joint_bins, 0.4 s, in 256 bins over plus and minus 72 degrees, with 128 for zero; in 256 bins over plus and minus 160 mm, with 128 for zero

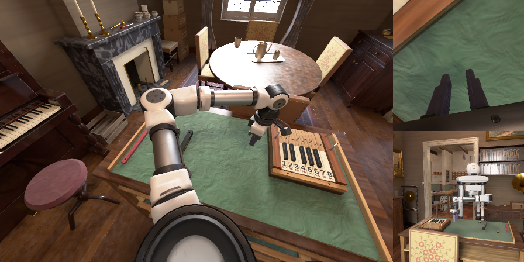R joints -22 97 88 110 82 89 42, 633 -256 87, 0 0 -100, -77 64 0, 23. Torso joints 622. Base. Head -1 47. Camera 249 -1 573, 68 -1 -74, -2 -100 0

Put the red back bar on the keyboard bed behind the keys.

100 128 127 137 128 128 106 54 128 128 128 128 128 128
